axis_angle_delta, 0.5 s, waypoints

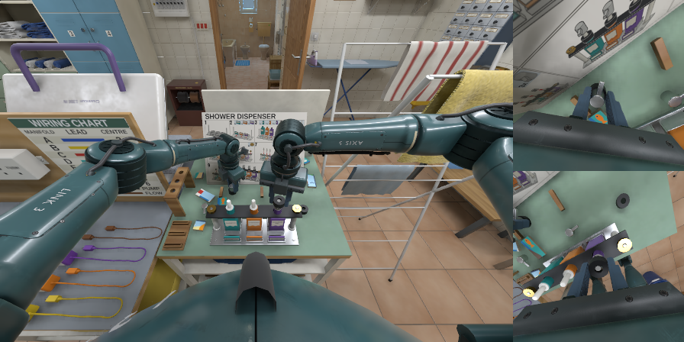R 411 -67 164, 0 1 -100, -27 -96 -1, 32. L 579 95 31, 0 1 -100, -76 -65 0, 27. Base. Head 0 44. Camera 112 0 565, 72 0 -69, 0 -100 0

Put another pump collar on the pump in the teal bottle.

right position: 0.0 -0.1 -2.5; rotation: 0.29 -0.51 -0.81 0.2; gripper: 2.3
left position: 0.0 0.0 0.0; rotation: 0.15 -0.72 0.68 0.3; gripper: 1.4
base: 0.0 0.0 0.0
